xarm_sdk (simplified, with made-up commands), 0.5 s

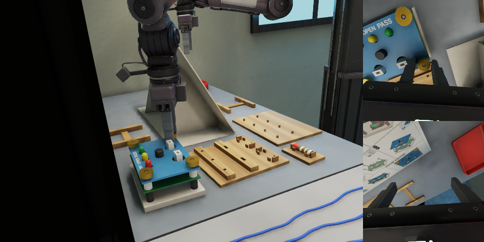R 429 -111 212, 0 0 -100, 0 -100 0, 110. L 440 376 79, 0 0 -100, 0 -100 0, 31. Base. Camera 334 938 322, 13 -93 -36, -99 -10 -9
right.set_servo_cartesian([429.0, -111.1, 212.1, 179.9, 0.1, 0.0])
right.set_gripper_position(850)
left.set_servo_cartesian([440.4, 376.0, 78.8, 179.9, 0.2, 0.0])
left.set_gripper_position(240)
base.move(0.0, 0.0, 0.0)

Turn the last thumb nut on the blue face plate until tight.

right.set_servo_cartesian([429.2, -111.2, 211.9, 179.9, 0.1, 0.0])
left.set_servo_cartesian([440.6, 376.1, 78.4, 179.8, 0.3, 35.6])
left.set_gripper_position(1)
